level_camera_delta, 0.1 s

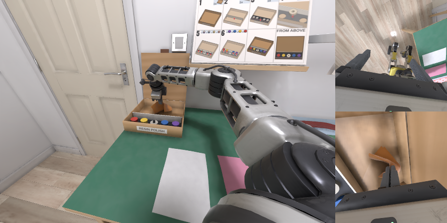R -42 285 613, 9 89 46, 16 -46 87, 2. L -367 -6 -32, 0 100 0, 74 0 67, 110. Base. Head -42 30. Camera 373, 0 50 87, 100 0 0

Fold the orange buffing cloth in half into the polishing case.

R499507493499500501498 L500500500 B500500500
